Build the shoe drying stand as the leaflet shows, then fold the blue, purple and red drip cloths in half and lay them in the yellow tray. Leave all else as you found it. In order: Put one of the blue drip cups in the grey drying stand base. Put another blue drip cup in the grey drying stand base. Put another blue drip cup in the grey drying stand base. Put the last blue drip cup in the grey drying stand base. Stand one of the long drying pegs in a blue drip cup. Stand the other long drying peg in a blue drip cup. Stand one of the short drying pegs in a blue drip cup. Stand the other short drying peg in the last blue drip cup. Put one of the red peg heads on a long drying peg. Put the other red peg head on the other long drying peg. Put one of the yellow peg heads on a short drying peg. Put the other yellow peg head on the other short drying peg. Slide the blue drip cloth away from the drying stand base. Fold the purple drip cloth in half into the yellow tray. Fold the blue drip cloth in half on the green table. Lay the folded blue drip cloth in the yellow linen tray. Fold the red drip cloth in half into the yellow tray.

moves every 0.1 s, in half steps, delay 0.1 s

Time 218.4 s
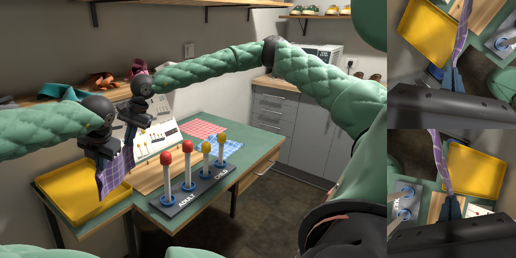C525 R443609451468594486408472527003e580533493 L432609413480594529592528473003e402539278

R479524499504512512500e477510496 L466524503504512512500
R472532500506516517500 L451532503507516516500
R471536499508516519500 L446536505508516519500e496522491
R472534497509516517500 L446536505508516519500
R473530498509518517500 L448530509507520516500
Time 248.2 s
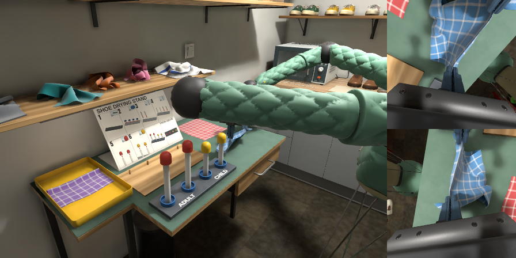C525 R572641554487592462405500532002e694549609 L549641528502600504592500461003e504552411

Re489502498 L501494498500502500500
hold
hold
R507492500 L504490500
R512484503502502501500 L511484502500502500500
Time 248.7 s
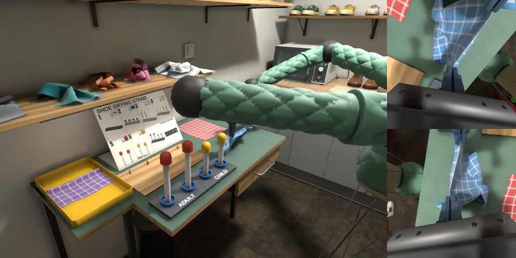C525 R572639555486591461406500534002e695548610 L550639528502600505591500459003e504551412

R524474507502506501500 L521472508503504499500
R533464511500508500500 L529464510503506499500e506490522
R537458513498510499500 L534458513503506499500e506486525
R540454515500510500500 L539454516505508499500e506488522
R542454516500510500500 L539454516505508499500e506490522
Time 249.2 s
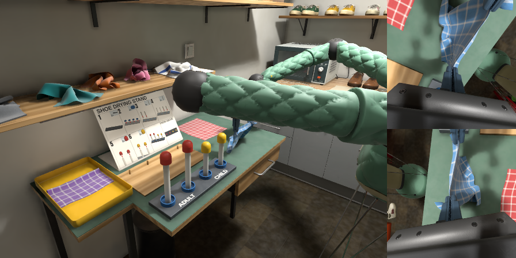C525 R579632557483591462408500539002e705544610 L556632531503600507590500456003e505548414

R540456515498510499500 L537454515504508498500e505490522
R540454515498510499500 L536454514504508498500
R541456513500510500500 L537454513504508498500
R539454512500512500500 L538452514504508498500
R540454510500510500500e544486496 L539454512504508498500
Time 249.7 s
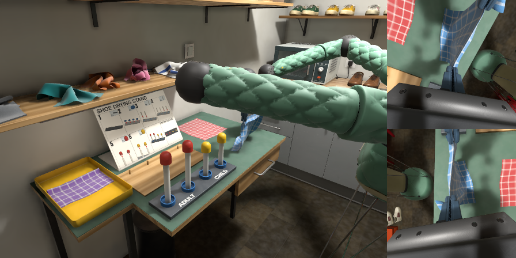C525 R590620562479591463412500548002e721540610 L567620536506599511586500449003e507543419

R542452511500510500500 L542454509504508498500
R543454507501512498500 L543454507504510498500
R543454507501512498500 L543454507504510498500
R543456507500510500500 L541456506504510498500
R542454509500510500500 L543456507502510497500e509486524
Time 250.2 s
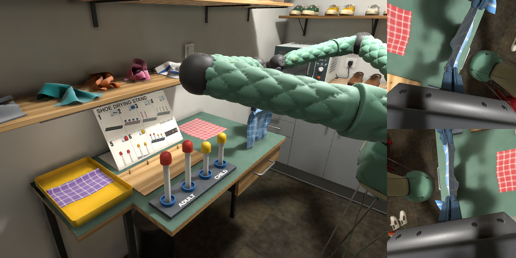C525 R602608565475591466418500557002e737537609 L578608539509599513581500442003e509538424

R541456506501510498500 L541454506502510497500
R538456507501512498500 L538456507504510498500
R535462504500510500500 L535464504504508498500
R524472503500506500500 L524472503501506498500
R516482500 L514482499501504498500
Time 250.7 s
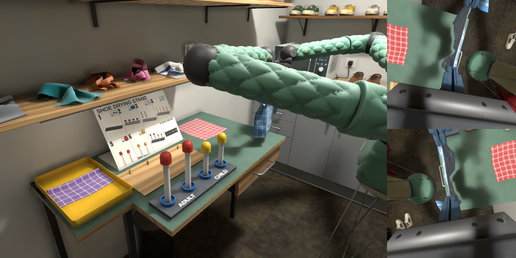C525 R612598567472591468424499565002e752537606 L588598542513598515576500435003e512534429

R507490500 L505490499
R501494498500502500500e493494500
hold
hold
R502498497
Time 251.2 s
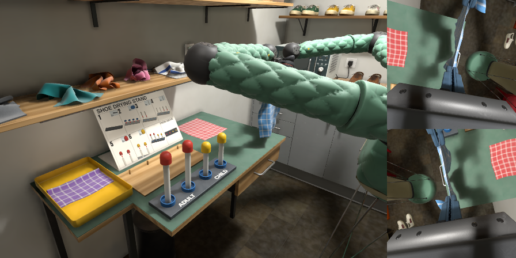C525 R614595568471590468426500567002e754536605 L591595542514598515575500433003e512533430

hold
hold
R502500497 L500500496
R503504495 L501504494
R504510493 L504510493
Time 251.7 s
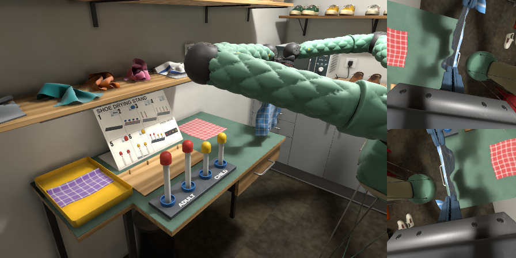C525 R615596568471590468426500567002e755536605 L591596542514598515575500433003e512533430

R507516492 L506518490
R508524491 L509526489
R508530491 L509532489
R506536494 L504536493e500522512
R498538499 L498536499e500522512
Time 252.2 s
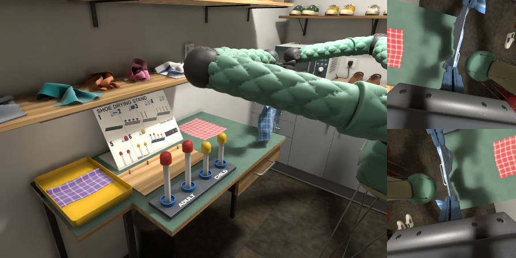C525 R616602566471590468426500567002e756539605 L593602541514598515575500433003e511536430

R489538507 L489538507e498526511
R480536514 L480538514
R478536517 L476534516
R477534519e462506510 L475534518
R477532519e460500509 L475532518
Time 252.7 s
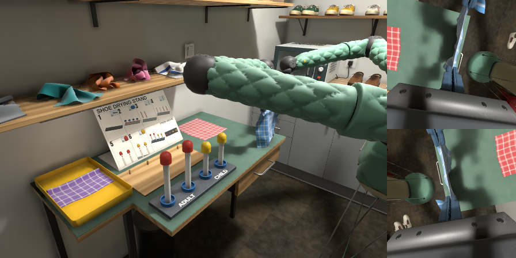C525 R613613569471590468425500567002e751542607 L589613544514598515575500433003e511542432

R477532519e462506510 L477532519
R476530521 L477532519
R476532521 L474532520
R476534521 L474534520
R474532520 L475532518
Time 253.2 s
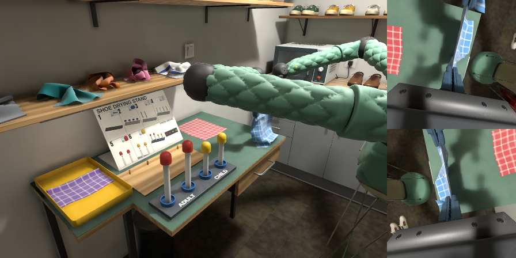C525 R606622575471590468425500567002e743543609 L583622549514598515575500433003e511548434

R474532520 L474532520
R477530519 L474532520
R476530521 L474532520
R473530521e452508506 L474530520
R473532521e452512506 L474530520
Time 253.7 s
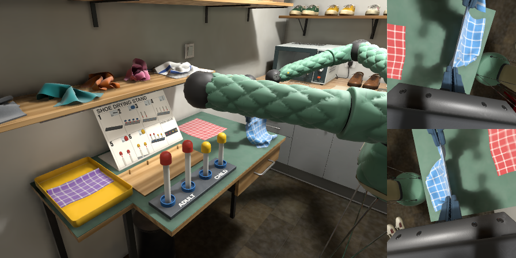C525 R600632581471590468426500567002e736547610 L576632556514598515575499433003e511554437

R476528521 L473528521
R476528521 L473528521
R475530522 L473530521
R473532521 L472532520
R473530521 L472530520e510526522
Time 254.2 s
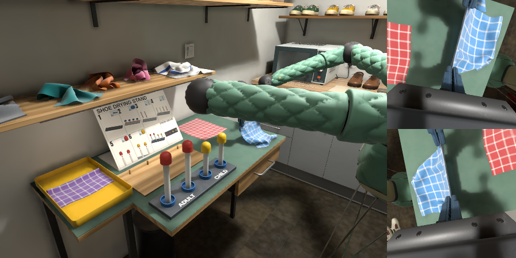C525 R591642588471590468425500567002e727550611 L568642563514598515575500433003e513560440

R473530521 L473530521e508522526
R473528521e452520502 L473530521
R474528524 L472526523
R470522526 L469520524
R471528525 L471528522
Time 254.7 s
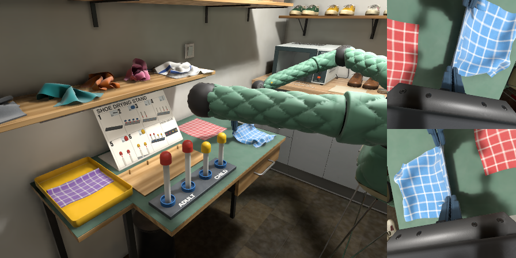C525 R584651595471590468426500567002e718554612 L560650570514598515575500433003e514564444

R469524524 L471524522
R473520521 L473522521
R477518519 L477518519
R482514515 L482514515
R487508511 L485508510
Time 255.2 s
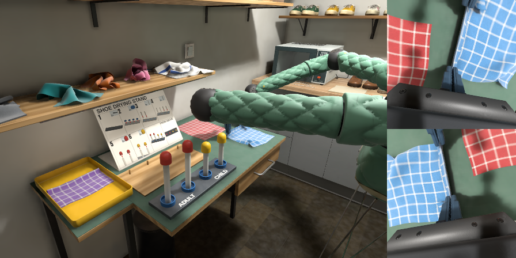C525 R576658602471590468426500567002e709559612 L553658576514598515575499433003e517570448

R491504507 L490504505
R496502502 L496502502
Re478510498 L497500501
hold
R498496499
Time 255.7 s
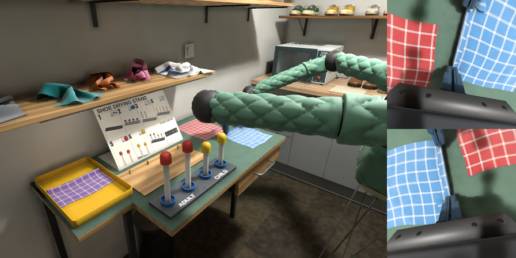C525 R574660604471590468426500567002e706561612 L550660579514598515575500433003e518572450

hold
hold
hold
R495494504500500500516 L493496503500500500515
R488492509 L488494509
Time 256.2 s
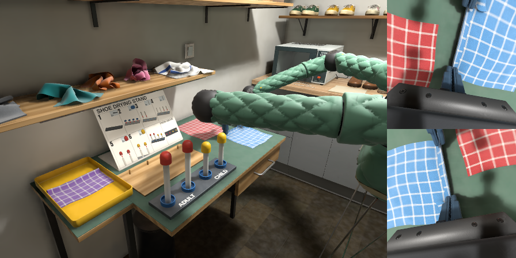C525 R573661605471590468426500567002e706560612 L550660579514598515575500433003e518572450

L490494505
hold
R501494498
R501494498
hold
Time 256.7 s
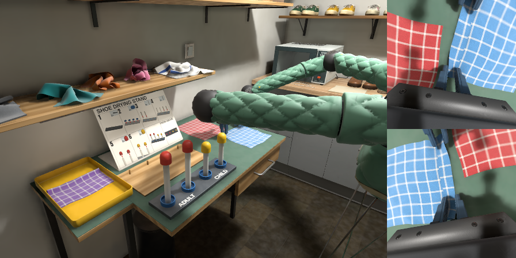C525 R572660606471590468426500567018e705561612 L548660580514598515575499433018e518572451

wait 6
R500496496
hold
R499496497
hold
hold
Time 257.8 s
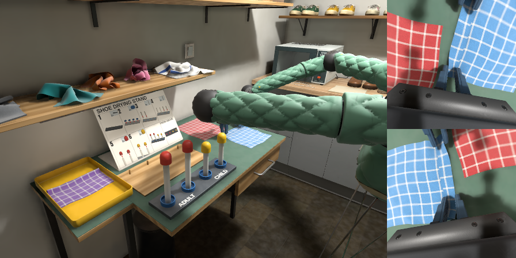C525 R571660606471590468426500567018e705561612 L548660580514598515575500433018e518572451

R498494499501500498503 L497494498502500501503
R495492501501500498508 L495492501502500501509
R490488505 L490490505500500500500
R489484510500500500508 L488484509500500500506
R499470506504500498500 L496470502
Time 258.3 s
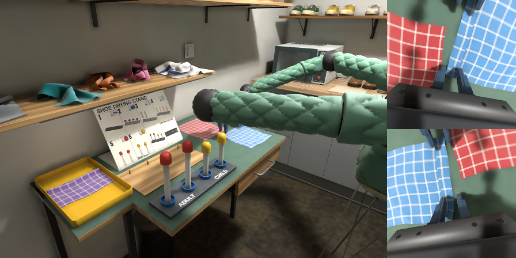C525 R570659607472591468426500567032e703560612 L546659582514598516575500433033e518571451

R513458498508500495504e489478498 L508458491500500500504
R526460488509500493500e498474499 L520460479
R537468480507500492503e507480500 L528470473500500500503
R547482477507500492500e512484500 L539482470
R551492473509500493500e516488500 L547492465501500498500
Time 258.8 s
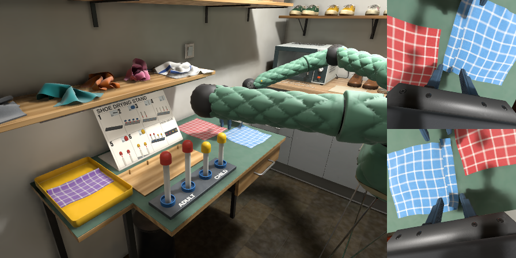C525 R576650606476594474426500567039e707553612 L551650578514598516575500433040e517566449

R552494471509500493500e521490501 L548494463
R553494469507500492505e519488500 L547494461501500498505
R555492467507500492500 L549492462
R552492471507500492500 L543492463
R542494476506498494500 L535494469
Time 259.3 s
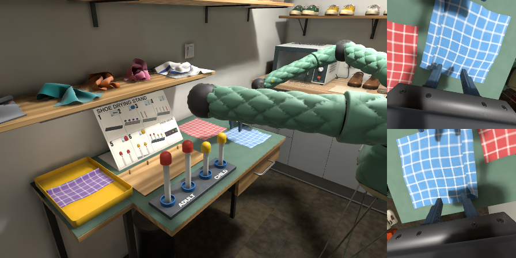C525 R591649598482597481426499567044e716547611 L564649568514598517575500434045e514565443

R525494485 L523496481
R512496491502500497500 L512498491
hold
hold
hold
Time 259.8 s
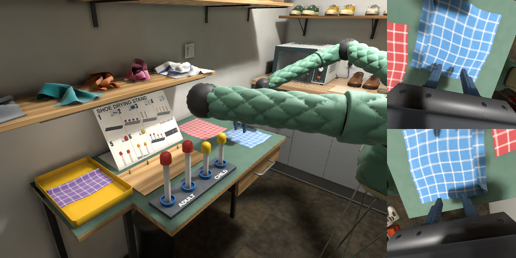C525 R596649595485597483425500567044e720545611 L568649565515598516575500434045e513564442

R495508497500502500500 L494508499500502500500
R489522498500504500500 L485520502500506500500
R484534500500506500500e461520502 L477534507500508500500
R482538503500508500500e455518501 L473540510502508501500
R484538500500508500500 L477538507502506501500
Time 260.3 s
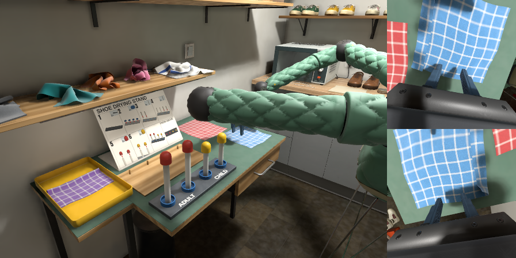C525 R593654596485597484427500569044e717547611 L565654566515598516572500431045e514567442

R487532499 L482532503500504500500
R496520500502502501500 L490520501
R499512497 L499514497
R500508496 L500510496
R500506496 L499506497
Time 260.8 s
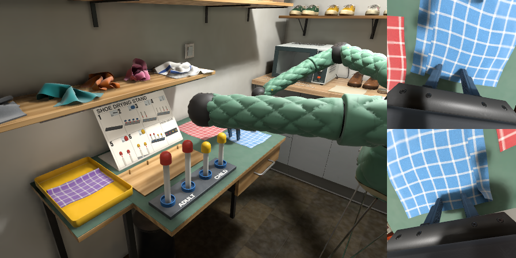C525 R591663596484597484430500572044e712550612 L561663568516598515570500428045e514572443

L499502497
R501502498
hold
hold
R502502497500500500494 L499500497500500500493
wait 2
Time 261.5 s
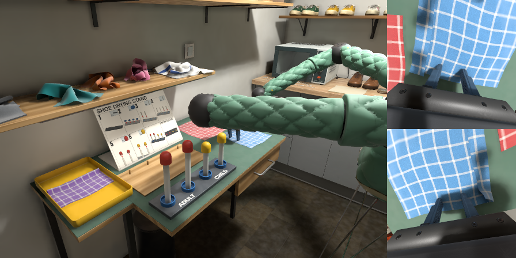C525 R591663596484597484430500571043e712550612 L561663568516598515570500428045e515573443

R499502497
R499502497500500500494 L499500497500500500495
hold
hold
hold
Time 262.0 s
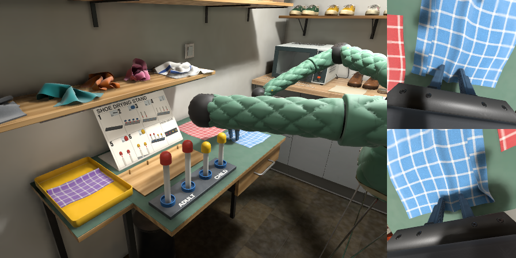C525 R591663596484597484430500572033e712550612 L561663568516598515570500428033e515573443

R501502498500500500494 L501500498500500500495
hold
hold
hold
R502502497500500500495 L500500496500500500494
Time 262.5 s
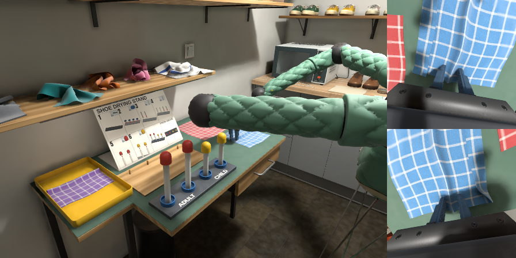C525 R590663596484597484430500571027e712551612 L561663568516598515570500428028e515573444

hold
hold
hold
R501502498501500498494 L501500498500500500494
hold
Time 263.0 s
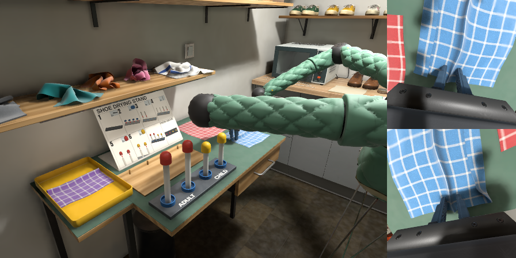C525 R591663596483597484430500571023e712551612 L561663568516598515570500428023e515573443

hold
hold
R502502497500500500494 L502500497501500498495
hold
hold
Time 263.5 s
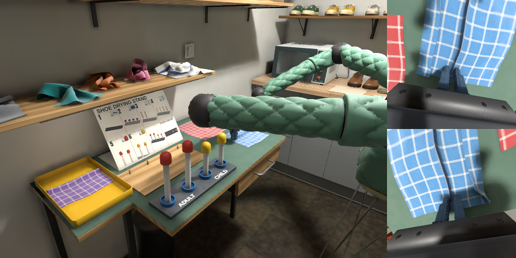C525 R591663596484597484430500571012e712550612 L561663568516597516570500428012e515573443

hold
R501502498500500500494 L499500497500500500494
R501502498500500500494 L499500497500500500494
hold
hold
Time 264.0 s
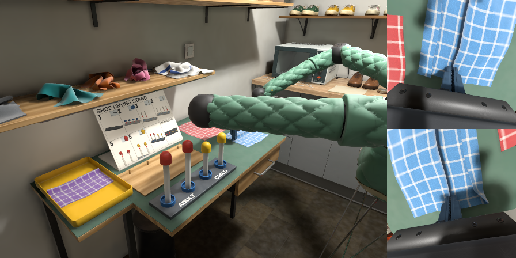C525 R591663596484597484430500571003e712551612 L561663568516597516570500428003e514573443

hold
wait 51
R501498498 L501496498
R501492498 L501490498
R501482498 L502480497
R500470496 L500470496
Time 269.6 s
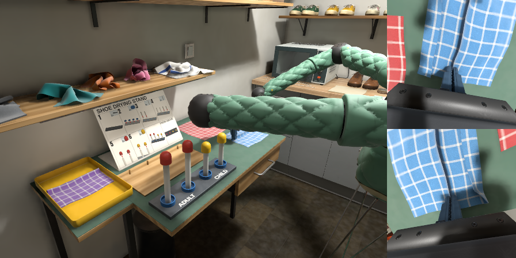C525 R591662596484597484430500571003e712551612 L561662568516597516570500428003e514573443

R501462494 L501462494
R504458493 L504458493e501482505
R506454494500498500500e498488499 L510456492500498500500
R509450493e501482498 L511450490
R509450489500496500500 L513450487500498500500
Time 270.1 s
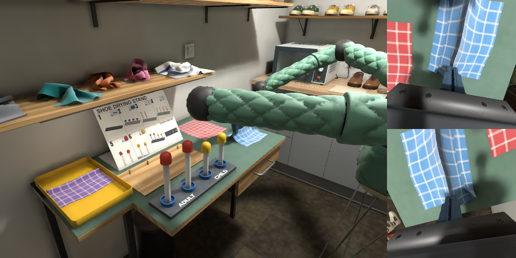C525 R591652596484597484430500571003e716546611 L562652567516597516570500429003e513567442

R509450489 L513450487500496500500
R509448489501498498500 L514448485500496500500
R511448486500498500500 L516448481
R515448483500496500500 L514448480500498500500
R516448481e507482497 L518448478500496500500
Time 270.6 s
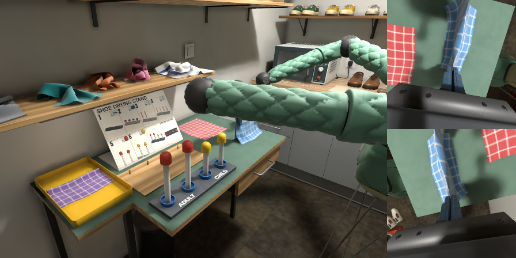C525 R594640593484597484428500569003e721541611 L566640563515597516572500431003e512559439

R515446479 L518446478
R515448479500498500500 L518448478500498500500
R516450481498496499500 L518452478
R514454485 L516456481500498500500
R510466487 L511466486
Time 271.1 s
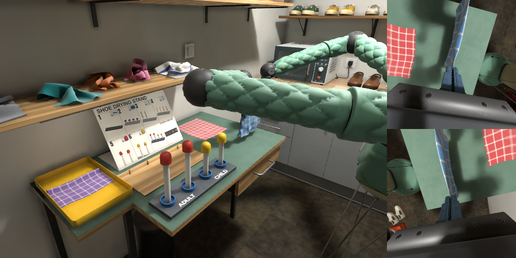C525 R598626588484597483426500567003e728536609 L570626558515597517574501433003e511552435

R506478490 L506478490
R501488494500498500500 L504488493
hold
hold
hold
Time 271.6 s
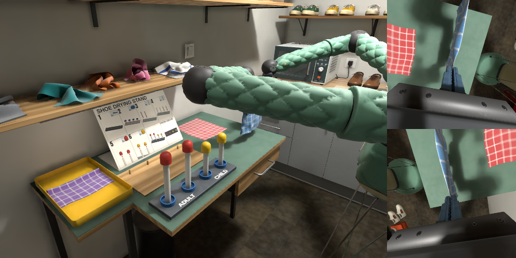C525 R599621587485597483425500566003e730535609 L572621556515597517574500433003e511549433

hold
R500494496 L500494496
R500482493e484492500 L498482492
R497464486 L496466488
R493442480 L492444481
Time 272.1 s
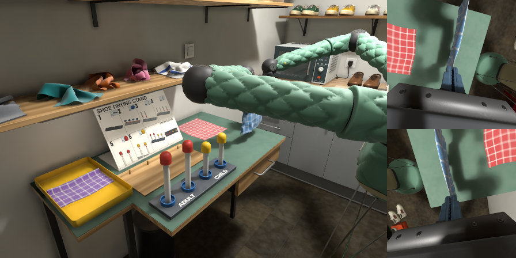C525 R599620586485597483425500566003e730533609 L572620556515597517574500433003e510548433

R491428476 L491428476e499470486
R489418472 L489418472
R489418472e481466493 L490416473
R488418474 L490420473
R489420475 L489420475
